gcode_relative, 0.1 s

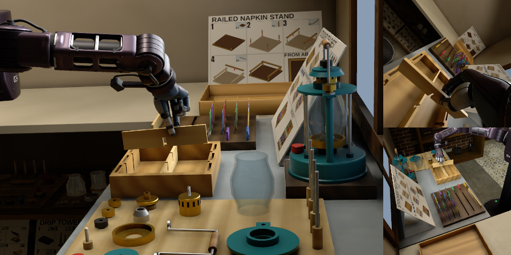R 494 -395 937, 16 -2 -99, 29 96 2, 2, tips 13 31 104, 20 45 105, 6 46 105, -8 35 48, -18 34 43. Base. Camera 402 -1701 1263, 10 97 -24, 99 -12 -6

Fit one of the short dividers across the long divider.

G91 G1 X-0.2 Y-3.2 Z-3.6 A-0.1 B0.0 C0.5 S0.0
